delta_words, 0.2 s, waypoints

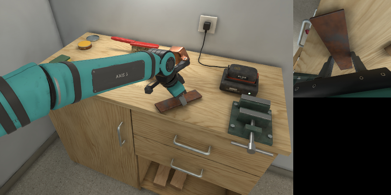R 126 550 610, 40 89 20, -45 0 89, 50. Camera 573, -1 67 75, 100 1 0

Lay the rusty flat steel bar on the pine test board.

R left 20 up 37 away 35 cw 9 close 10
